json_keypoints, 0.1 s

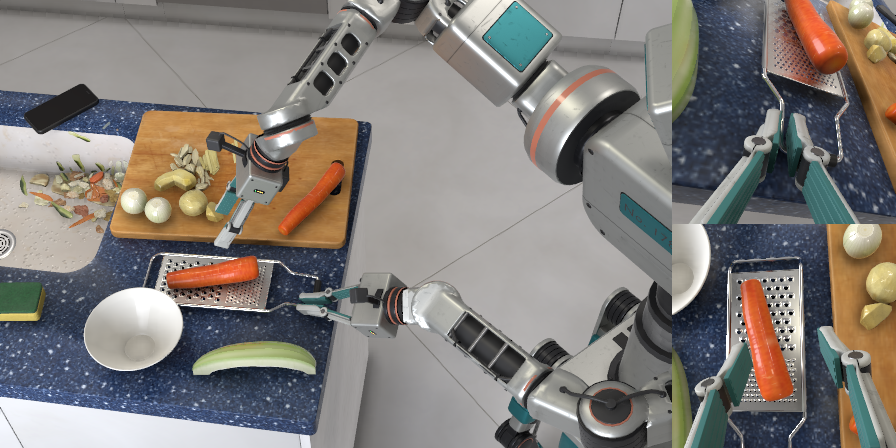R 646 -549 141, 41 -26 -88, -54 -84 0, 64. L 587 -388 24, 47 -77 -44, -75 -61 27, 8. Camera 1128 538 1549, -35 -53 -77, -81 59 -4
{"right": {"points": [597.3, -517.8, 246.4, 668.8, -514.0, 141.4, 623.3, -584.5, 141.4]}, "left": {"points": [531.6, -296.0, 77.0, 577.0, -396.7, 28.0, 597.8, -379.8, 20.5]}}

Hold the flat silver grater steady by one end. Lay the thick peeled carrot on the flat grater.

{"right": {"points": [572.4, -527.5, 269.3, 643.0, -523.9, 163.6, 597.4, -594.3, 164.0]}, "left": {"points": [527.9, -289.6, 86.1, 570.0, -392.8, 38.2, 597.4, -370.7, 28.4]}}
